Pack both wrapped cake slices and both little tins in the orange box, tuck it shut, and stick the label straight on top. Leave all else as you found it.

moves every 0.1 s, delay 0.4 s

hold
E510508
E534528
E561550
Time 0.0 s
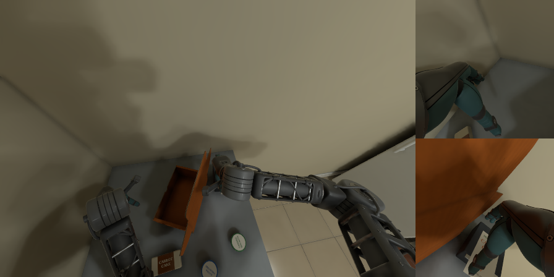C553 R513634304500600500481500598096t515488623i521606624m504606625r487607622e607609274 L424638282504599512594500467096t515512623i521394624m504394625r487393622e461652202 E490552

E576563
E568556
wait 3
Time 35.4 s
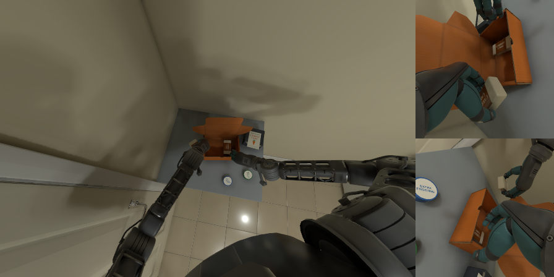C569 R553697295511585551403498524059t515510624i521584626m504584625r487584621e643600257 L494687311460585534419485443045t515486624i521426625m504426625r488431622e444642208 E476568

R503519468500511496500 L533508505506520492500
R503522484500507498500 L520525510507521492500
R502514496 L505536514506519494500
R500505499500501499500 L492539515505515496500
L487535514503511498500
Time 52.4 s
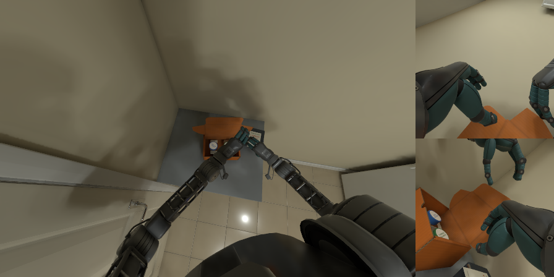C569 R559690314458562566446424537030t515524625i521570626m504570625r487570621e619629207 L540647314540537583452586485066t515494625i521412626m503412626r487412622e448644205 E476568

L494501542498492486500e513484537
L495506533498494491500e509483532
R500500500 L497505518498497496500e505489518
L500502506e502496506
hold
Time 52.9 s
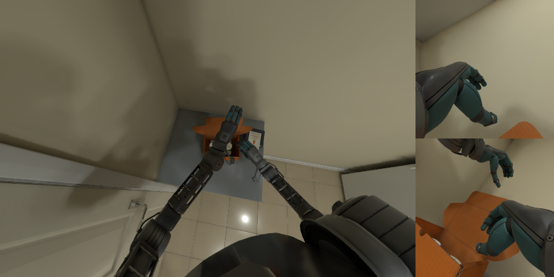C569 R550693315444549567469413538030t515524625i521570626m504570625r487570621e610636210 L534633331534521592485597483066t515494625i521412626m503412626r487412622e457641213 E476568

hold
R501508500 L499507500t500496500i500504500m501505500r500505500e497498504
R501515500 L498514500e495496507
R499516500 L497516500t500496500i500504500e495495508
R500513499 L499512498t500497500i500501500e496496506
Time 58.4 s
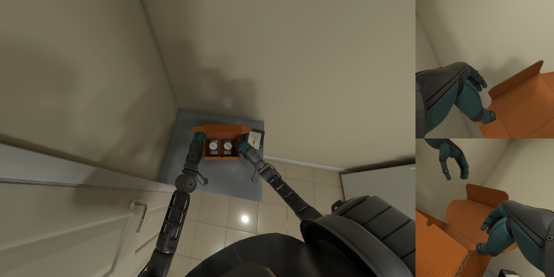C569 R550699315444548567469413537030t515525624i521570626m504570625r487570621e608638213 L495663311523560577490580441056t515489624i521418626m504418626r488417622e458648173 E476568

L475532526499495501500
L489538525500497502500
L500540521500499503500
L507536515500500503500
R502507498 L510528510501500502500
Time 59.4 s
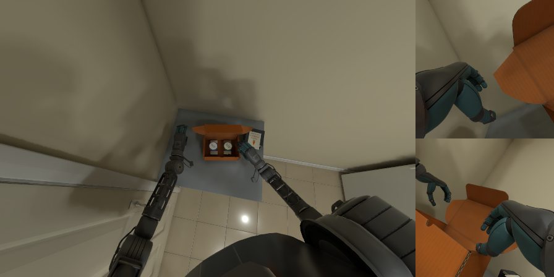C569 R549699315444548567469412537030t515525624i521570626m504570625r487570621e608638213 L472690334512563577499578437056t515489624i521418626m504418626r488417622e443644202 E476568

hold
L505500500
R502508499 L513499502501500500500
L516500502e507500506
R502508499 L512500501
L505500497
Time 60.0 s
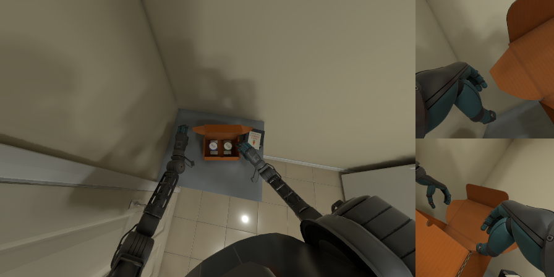C569 R549699315444548567469412537030t515525624i521570626m504570625r487570621e608638213 L472690334511563577499577437056t515489624i521418626m504418626r488417622e443644202 E476568

L503501491
L503501487
L504501484
L506503481
L508504479
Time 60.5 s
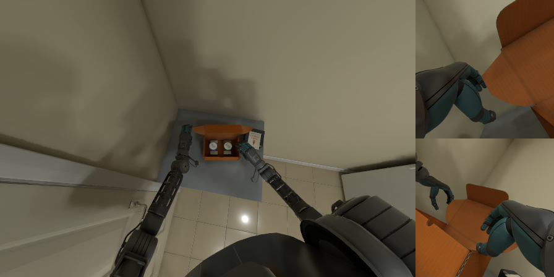C569 R549699315444549567469413537029t515525624i521570626m504570625r487570621e608638213 L478690334511563577499578437056t515489624i521418626m504418626r488417622e446644203 E476568

Rt497476501 L512505479
L517505479
L521504481i502502500
L523503484
L525503488
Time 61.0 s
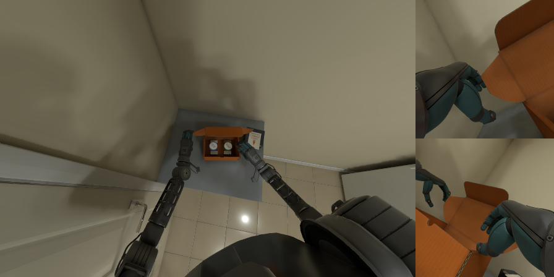C569 R550699315444549567469413537029t514526624i521570626m504570625r487570621e608638213 L480691325511562577499578437056t515489624i520417625m504418626r488417622e447646195 E476568

Rt497475501 L526502491
L524504497
Rt497475500 L520508503
L514511506
R501508499t497474500 L507513505
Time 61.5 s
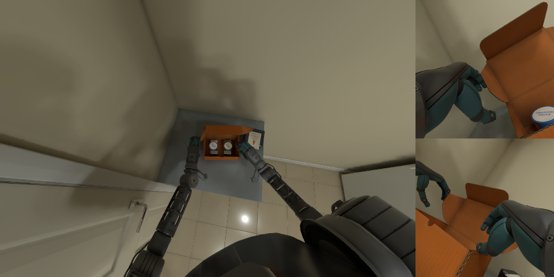C569 R550699315444549567469413537029t515526624i521570626m504570625r487570621e608638213 L491692317511562577499578437056t515488624i521418625m504418626r488417622e453648187 E476568

R501504499 L502512502i501501499
R501497499
R505490499 Lt500505501
R513483498t498480499
R514484498t498487499 Lt499508501i500500501
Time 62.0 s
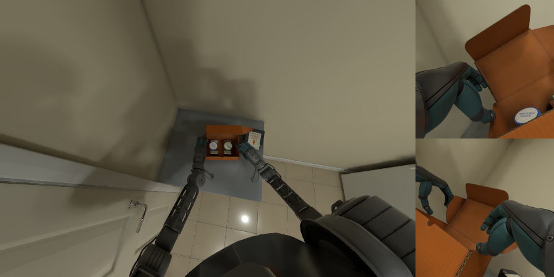C569 R550699315444549567469413537029t515525624i521570626m504570625r487570621e608638213 L498697319511562578499578438053t515486624i521418625m504418626r488417622e458648192 E476568

R508491499t499495499 Lt498510500
Rt502516500 Lt499511500i500500501
Rt502521500 Lt499512499
Rt502518500 Lt499513499i500499500
Lt498513500
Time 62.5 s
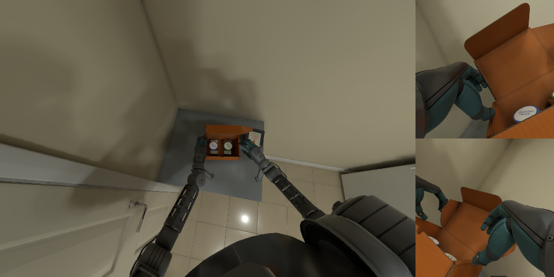C569 R553692315444549567468413538053t513502625i521570626m504570625r487570621e613635210 L498697319511562577499578437050t516483625i521418625m504418626r488417622e459648193 E476568

Lt498514500
Lt498514500
R502499500500501500500t500495500i500505500m500505500r500506500 L500505498t498515500
R510490504499502497500t500483500i500517500m500516500r500517500 L500508498
R519480509498502494500t500475500i500525500m500524500r500525500 L499511498t498516500
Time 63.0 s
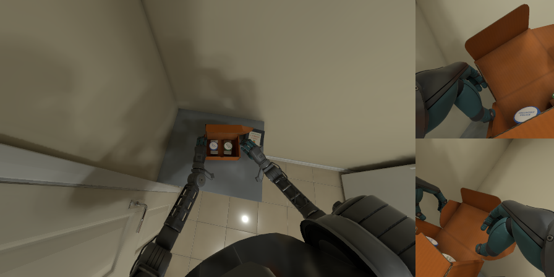C569 R553692315444549567468413538032t515523625i521570626m504570625r487570621e613634210 L498697319511562578499578438052t516485624i521418625m504418626r488417622e459648193 E476568

R528472514498503492500t500480499
R532468518497503491500i500510499m500511499r500510500 L499510499t498519500
R534467521497502490500 Lt498520499
R534469526496501489500 Lt498522499
R529482533494498488500 Lt498523499
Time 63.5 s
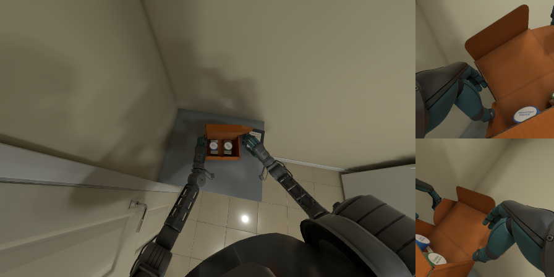C569 R559686317449553567465416540071t515504625i521591626m504590626r487591622e617632208 L499697319511562578499578438051t515484624i521417625m504418626r488417622e459648193 E476568

R519496539492494488500 Lt498523499
R500507541489491488500 Lt498524499
R482512537487491487500 Lt499524498
R473505526487495486500
R473497515489499487500
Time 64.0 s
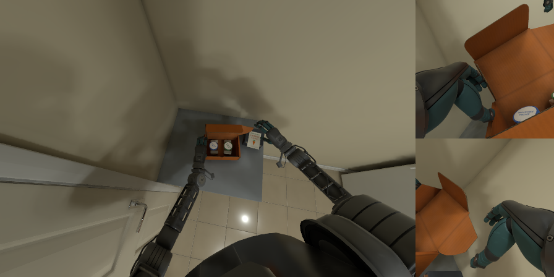C569 R575674331461568562448428547084t515497624i521596625m504596625r487596622e634618215 L499697319511562577499578437051t515484624i521417625m504418626r488417622e459648193 E476568

R484496505493500492500 Lt499510500i500502500m500501499
Lt500501501i500504500m500502500
R500501498 Lt500495500i500506499m500503499
Lt500498500
Lt499502500i500501500m499500500
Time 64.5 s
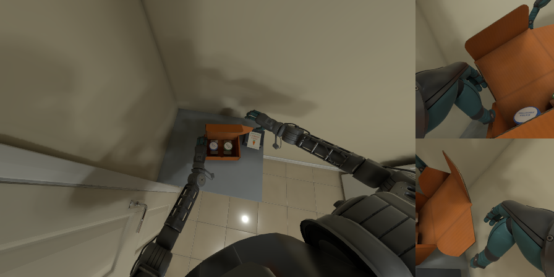C569 R566676345474587542430453553084t515497624i521596625m504596625r487596622e644604249 L499697319511562577499578437053t515486624i521418625m504418626r488417622e459648193 E476568

L499503500t499506501i500498501
R498500501 Lt499509501m500498500
R493502503500501500500 L499504500t499510501i501497500
R489503504 Lt498510501
R490502502501501500500 Lt498511501
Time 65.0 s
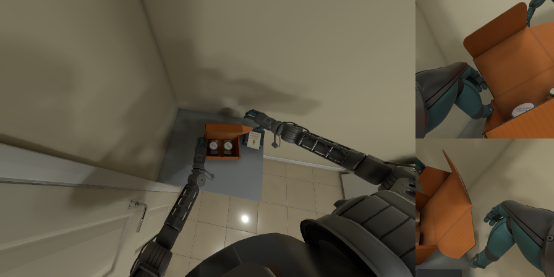C569 R565676345474588541429454554084t515497624i521596625m504596625r487596622e644602252 L499699319511563577499578437039t517475623i520423625m504420625r488417622e459647194 E476568

R493501500 Li500498500
R494501496 Lm500499500
R495500493
R495501490 L499505499t499511501
R495501487t503502501
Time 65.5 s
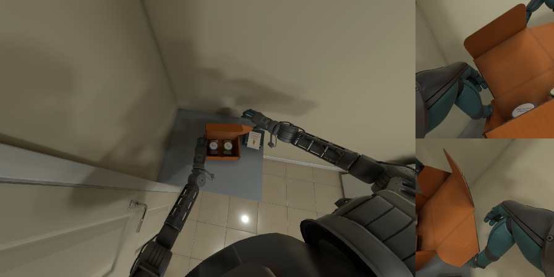C569 R561677346475587542430454555084t515497624i521596625m504596625r487596622e642604253 L499699319511562577499578437041t517476623i521420625m504419625r488417622e459647194 E476568

R495502483t505504501
R495502482498499502500
R491502488493496505500t506505501
R488501493490494509500t507505501 Lt499512502
R487499496489493510500t507505502
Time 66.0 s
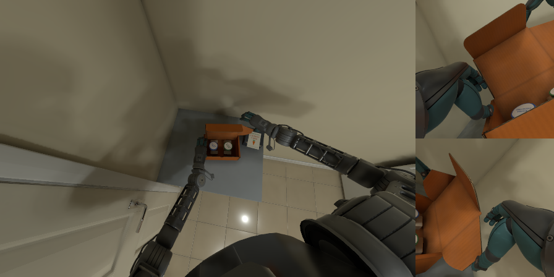C569 R559677341475587542430454554087t511494623i521596625m504596625r487596622e642606250 L499699319511562577499578437042t516476623i520420625m504418625r488417622e459647194 E476568

R487501494488492510500t505505502
R488500495487492510500
R489501496487493510500
R490501498488493510500
R489502499488492510500
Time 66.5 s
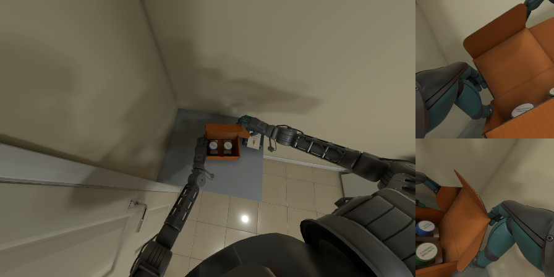C569 R554678336462589526430454554084t516497625i521596625m504596625r487596622e643600255 L499699319511562577499578437042t516476623i520420625m504418625r488417622e459647194 E476568

R489502500488492510500t502504500
R488502500488492509500t501504500
R487504499489493508500i501499501
R488505499492495506500t500504500i501499501
R492504499496497504500
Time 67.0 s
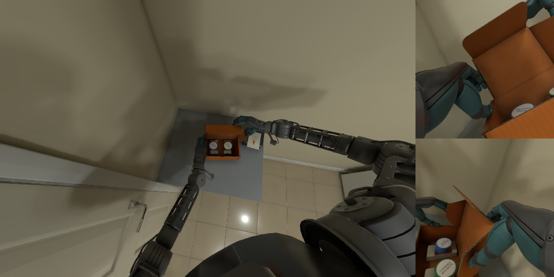C569 R548678333444583500430454555084t517497625i521597625m504596625r487596622e640596268 L499699319511562577499578437042t516476623i520420625m504418625r488417622e459647194 E476568

Rt499503500
hold
Rt498503501i501498500
R499500499 L499506499
R499499498500499499500 L499508499
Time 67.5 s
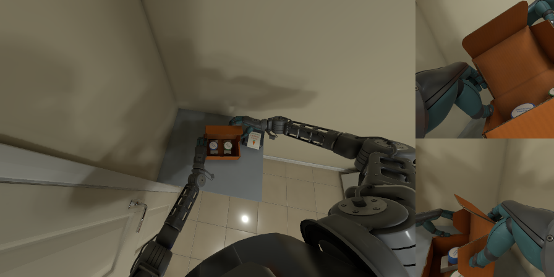C569 R543679333436575482430454555084t517498624i521597626m504596625r487596622e634602274 L499699319511562577499578437042t516476623i520420625m504418625r488417622e459647194 E476568

R499499496499498499500 L499510499
R499500489t499504500
R499503482500500500500 L498509500
R499506480502502501500i502499500
R499509480505503501500 L498508500500500499500
R500512480508506501500t502502501 L497508499500500495500
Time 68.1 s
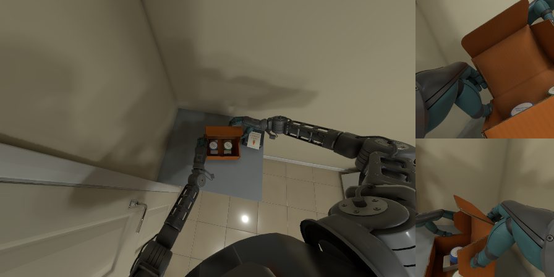C569 R543679331438576481429455554084t514497625i521596625m504596625r487596622e634601274 L499700319511562577499578437039t516473623i520420625m504418625r488417622e459647194 E476568

R501515479510509501500t502501501 L495508499500500490500
R503517479512511501500t503501501 L493509499500500486500
R505518481513512501500t503501500i500496501 L493510499500500485500
R507518483514512501500t503500500 L494510500500500486500
R507517486513511501500i499495501 L495509500500500489500t497514502i501505500m500508500r500510500
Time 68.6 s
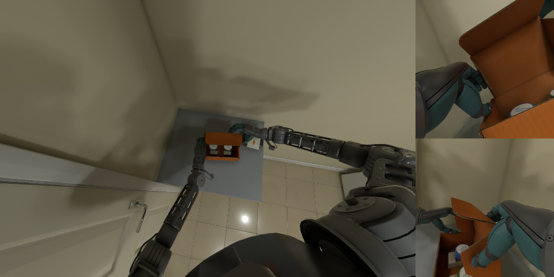C569 R543683322435576491434449555083t513499624i522598625m504596625r487596622e637602268 L498700319514562578503578437037t516472623i520420625m504418625r488417622e458647195 E476568

R507516489511510500500i499491502 Lt496519502i500499500m500500501r500500499
R506516492508507499500i500489502 Lt495523502r500497500
R504515493504504499500i500488502 L499508498499500500500t494526502i500496500
R500499499498498500500t499500500i500488503 L501501498500500500500t493529501
Ri500488503 Lt492531500
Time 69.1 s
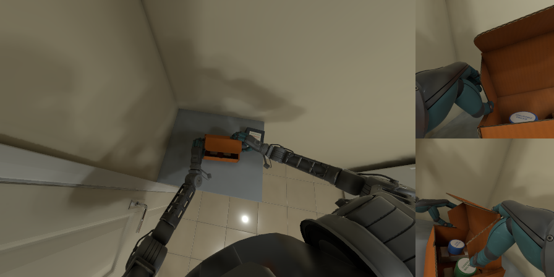C568 R545690316434571525448433553086t516498625i521602624m504596625r487596622e637616243 L496701319529556578522575438033t519470622i521422625m504422625r487422622e454646198 E476568

R501501498499499500500i500489502 Lt492533499
L498508496t494530498
Rt499501500i501492501 Lt494530498
R502506496501501499500i501493501 L498515493498500501500t493531497
R504513492502502498500t499502500 L497523491497500501500t493532497
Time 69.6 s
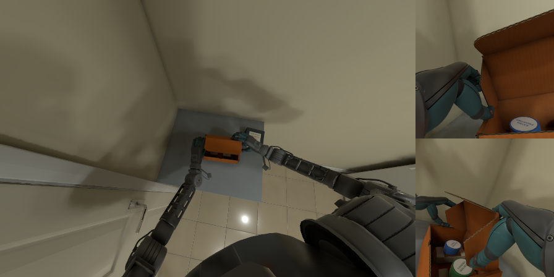C568 R545690317434571525448433553084t516497624i521596626m504596625r487596622e637616243 L497698320529555578522576439046t516479623i521418625m504418626r487417622e454646198 E476568

R505519490502503498500 L497528489t493531497
R504523491501502498500i501492501 Lt491531497
R504525491 L499524492t490529498
Rt501501500 L499523492498500502500t489529497
Lt488528498
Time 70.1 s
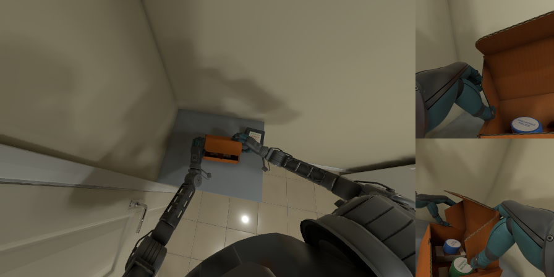C568 R546691317434570529450431553084t514497624i521597625m504596625r487596622e636619240 L496700319529555578523575438044t520477624i521418625m504418626r487417622e454647197 E476568

R499511493i501490502 Lt487527498
Rt501498500 Lt487525498
Rt501497500 L498518493t486525498
L498511493t487523498
Rt501496500i501489501 L497505492t487521498
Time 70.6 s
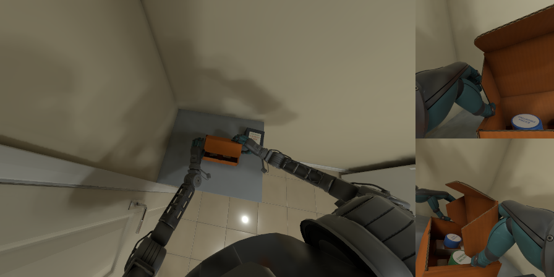C568 R547695316436571529450432553082t515500624i521598625m504596625r487596622e635620240 L496700319530557576522574436041t521474623i521418625m504418626r487417622e453647196 E476568

L495502489t487520498
Rt500495500 L491500486t489520498
Rt499493499 L487499485
R501510495t498490498 L483495487t492515499
R501509495t497489498i501493501 L478488492500501502500t493513499
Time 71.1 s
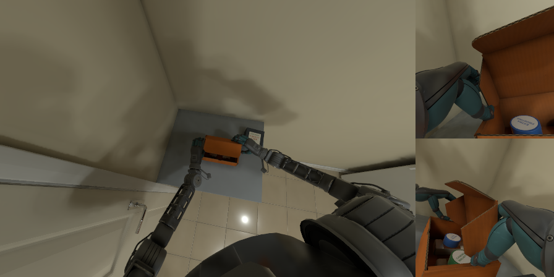C568 R546695316436571529449432554079t517501625i521596625m504596625r487596622e635620240 L496698318529558576522574436047t515480622i521418625m504418626r487417622e453647194 E476568

Rt496487497 L480476496498502503500t497509499
Rt496486497i500494501 L485462498496505506500t505498502
Rt496485497i500495501 L495454496494508509500t507492504
Rt496484497 L502449496493510512500t507492503
Rt496483497i501496501 L512454494492510513500t504493501e568500482
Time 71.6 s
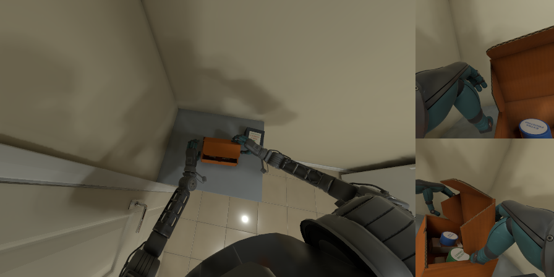C568 R546695315436571529449432553076t517504625i521594626m504596625r487596622e634620240 L489694314528559576520574435064t507497620i521418625m504418626r487417622e449648188 E476568

Rt496482497i501497501 L522463493491509513500t502497500e554496495
Rt495482496i501498500 L533473493491508512500e533496503
Rt495481495 L544483494492507510500e521497507
Rt497491498i500502499m500499500r500495500 L550492494493506509500e514498508
Rt499500500i499500500m500497500 L551494495495506508500e509498511
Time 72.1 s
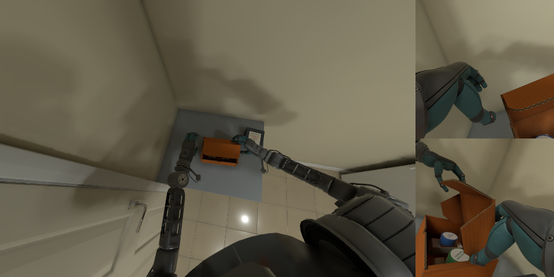C568 R546695315435571529450432553077t516502626i521593626m504596625r487596622e634620240 L491668312525574562493565424055t515488624i521418625m504418626r487417622e471648174 E476568

L548495495495505507500e505499512
Rt499496499i500499500m500499500 L541496496496505506500e501500514
Rt499493499i501499500 L529497497497504504500e499500512
Rt498492499i501500500m500501500 L513499498e499500506
Rt498491499 Le499500502
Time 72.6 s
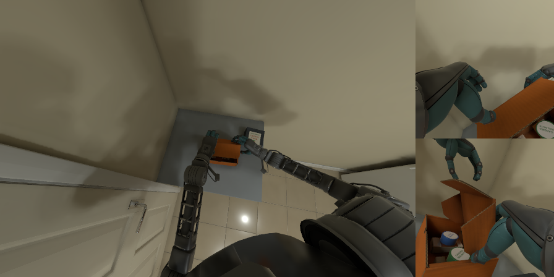C569 R546696315436571529449433554074t516506626i520596625m504594625r487592622e634620240 L514663309519584550476554419055t515488624i521418625m504418626r487417622e478647178 E476568

hold
Rt498490499m500501500
hold
hold
L499501499
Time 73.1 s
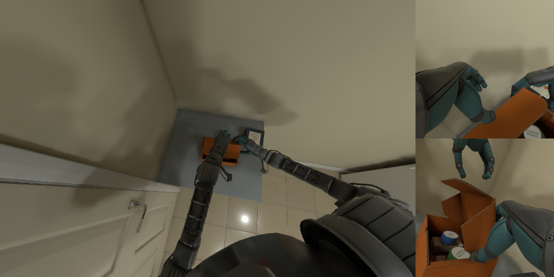C569 R546696315436571529449432553074t517507626i521597625m504595625r487592622e634620240 L524662308517587546470550418055t515488624i521418625m504418626r487417622e479646182 E476568

hold
L499501499
Rt498490499
hold
L499502499
R500508498 L497506499499498501500e497501499
R500509498 L495511498499496501500e495501498
L495513497499495501500e497501497
L495515497498495501500e499500496
L497518496496497501500e496501501
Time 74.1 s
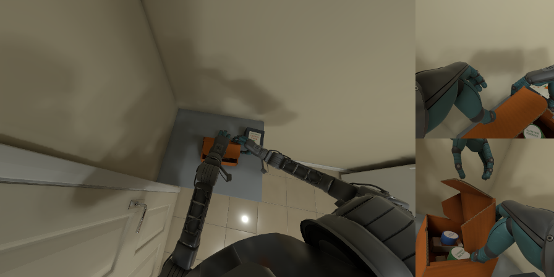C569 R546696315436571529449432553075t517506626i521597625m504595625r487592622e634620240 L524663308517587546470550418055t515488624i521418625m504418626r487417622e478647182 E476568

L498522496493499502500e490502506
L499524497491500503500t500501501e486502512
L499524499491500503500e485502516
L499525499492500502500t500502501e485501515
Rt497491498i500498500m500501500r500505500 L498525499495500502500e485501513
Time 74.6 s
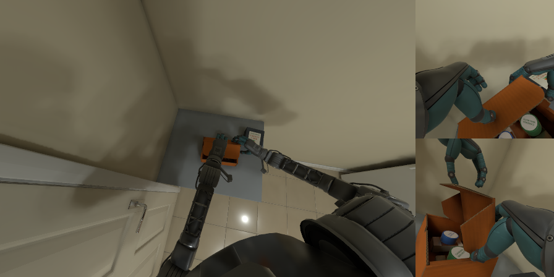C569 R547696315436571529449433553074t518507626i521597625m504595625r487592622e634620240 L522671307513589543475545414055t515488624i521418625m504418626r487417622e477647181 E476568

Rt497489498i500499500 L498525498498500501500e484501509
Rt497486498 L498524497501500500500e484501505
Rt496484498 L498521497t499500500e486501503
Rt496482497 L498519497502500499500e492501500
Rt495481497 L498517499504500499500i500502500
